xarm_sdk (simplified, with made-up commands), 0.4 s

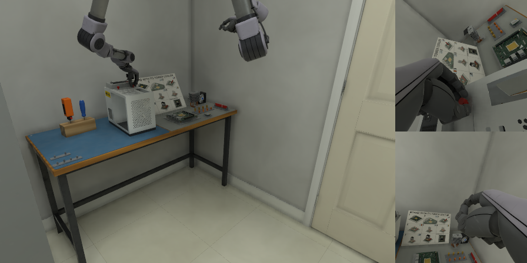R 418 -141 1331, 13 60 -79, 75 46 47, 0, tips 33 78 95, 26 110 121, 5 40 64, -11 38 58, -27 36 55. L 421 456 1022, 9 15 -98, -99 16 -7, 12, tips 15 -33 124, 22 -60 126, 5 -61 125, -11 -40 66, -27 -37 59. Base. Camera -925 -478 1353, 87 31 -38, 34 -94 1
right.set_servo_cartesian([418.4, -140.7, 1330.9, 149.3, -23.0, 134.5])
right.set_gripper_position(0)
right.move_thumb(32.6, 78.2, 94.8)
right.move_index(26.4, 109.9, 121.2)
right.move_middle(5.0, 40.1, 63.8)
right.move_ring(-11.3, 37.8, 58.4)
right.move_little(-26.8, 36.1, 54.7)
left.set_servo_cartesian([420.9, 456.2, 1021.6, -176.1, 9.6, -98.4])
left.set_gripper_position(109)
left.move_thumb(15.1, -33.0, 124.3)
left.move_index(21.6, -59.8, 125.7)
left.move_middle(5.0, -60.8, 125.3)
left.move_ring(-11.3, -40.4, 65.9)
left.move_little(-27.0, -37.3, 59.1)
base.move(0.0, 0.0, 0.0)

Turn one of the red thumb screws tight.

right.move_thumb(32.8, 78.2, 94.8)
right.move_index(26.0, 110.0, 121.1)
right.move_middle(5.0, 40.2, 64.0)
right.move_ring(-11.1, 37.9, 58.3)
right.move_little(-26.6, 35.4, 55.3)
left.set_servo_cartesian([420.6, 456.3, 1021.8, -176.1, 9.4, -98.6])
left.set_gripper_position(0)
left.move_thumb(15.2, -38.0, 124.3)
left.move_index(21.3, -54.0, 125.1)
left.move_middle(5.0, -56.9, 125.5)
left.move_ring(-11.6, -40.7, 65.1)
left.move_little(-27.2, -37.2, 59.2)
base.move(0.1, 0.0, 0.0)
